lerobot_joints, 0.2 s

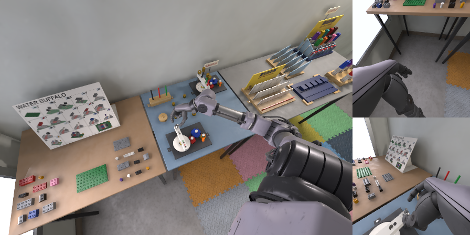R joints -12 47 109 67 -52 15, 428 -362 138, -8 50 -86, 100 5 -6, 20, tips 15 22 124, 23 70 125, 5 44 74, -11 40 66, -27 38 59. L joints -62 26 133 20 -56 35, 76 287 52, -41 -34 -84, -86 -17 49, 96, tips 15 12 123, 26 -105 124, 5 -106 125, -16 -106 122, -40 -102 103. Torso joints 540. Base. Head -53 60. Camera 200 -53 855, 30 -40 -87, -80 -60 0
{"right_j1.pos": -12.2, "right_j2.pos": 46.6, "right_j3.pos": 109.0, "right_j4.pos": 66.8, "right_j5.pos": -52.3, "right_j6.pos": 15.0, "right_grip.pos": 21, "right_thumb_x.pos": 15.3, "right_thumb_y.pos": 22.0, "right_thumb_z.pos": 124.4, "right_index_x.pos": 22.6, "right_index_y.pos": 70.3, "right_index_z.pos": 125.1, "right_middle_x.pos": 5.0, "right_middle_y.pos": 43.5, "right_middle_z.pos": 73.6, "right_ring_x.pos": -11.3, "right_ring_y.pos": 40.1, "right_ring_z.pos": 66.1, "right_little_x.pos": -27.0, "right_little_y.pos": 37.5, "right_little_z.pos": 59.0, "left_j1.pos": -62.1, "left_j2.pos": 26.0, "left_j3.pos": 133.0, "left_j4.pos": 20.0, "left_j5.pos": -55.6, "left_j6.pos": 34.6, "left_grip.pos": 100, "left_thumb_x.pos": 15.0, "left_thumb_y.pos": 12.0, "left_thumb_z.pos": 123.1, "left_index_x.pos": 25.9, "left_index_y.pos": -105.4, "left_index_z.pos": 124.4, "left_middle_x.pos": 5.0, "left_middle_y.pos": -106.2, "left_middle_z.pos": 125.3, "left_ring_x.pos": -16.1, "left_ring_y.pos": -106.3, "left_ring_z.pos": 121.7, "left_little_x.pos": -39.7, "left_little_y.pos": -102.0, "left_little_z.pos": 103.2, "t1.pos": 540.0, "forward.pos": 0.0, "left.pos": 0.0, "turn_left.pos": 0.0, "pan.pos": -52.8, "tilt.pos": 60.1}

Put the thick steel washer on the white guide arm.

{"right_j1.pos": -6.4, "right_j2.pos": 46.3, "right_j3.pos": 101.7, "right_j4.pos": 79.6, "right_j5.pos": -59.4, "right_j6.pos": 1.0, "right_grip.pos": 22, "right_thumb_x.pos": 15.4, "right_thumb_y.pos": 21.3, "right_thumb_z.pos": 124.6, "right_index_x.pos": 22.5, "right_index_y.pos": 71.1, "right_index_z.pos": 125.2, "right_middle_x.pos": 5.0, "right_middle_y.pos": 43.6, "right_middle_z.pos": 73.8, "right_ring_x.pos": -11.3, "right_ring_y.pos": 40.1, "right_ring_z.pos": 66.7, "right_little_x.pos": -27.0, "right_little_y.pos": 37.4, "right_little_z.pos": 59.0, "left_j1.pos": -62.1, "left_j2.pos": 26.0, "left_j3.pos": 133.0, "left_j4.pos": 20.0, "left_j5.pos": -55.6, "left_j6.pos": 34.6, "left_grip.pos": 100, "left_thumb_x.pos": 15.0, "left_thumb_y.pos": 12.0, "left_thumb_z.pos": 123.1, "left_index_x.pos": 25.9, "left_index_y.pos": -105.4, "left_index_z.pos": 124.4, "left_middle_x.pos": 5.0, "left_middle_y.pos": -106.2, "left_middle_z.pos": 125.3, "left_ring_x.pos": -16.1, "left_ring_y.pos": -106.3, "left_ring_z.pos": 121.7, "left_little_x.pos": -39.7, "left_little_y.pos": -102.0, "left_little_z.pos": 103.2, "t1.pos": 540.0, "forward.pos": 0.0, "left.pos": -0.2, "turn_left.pos": 0.0, "pan.pos": -52.8, "tilt.pos": 60.1}
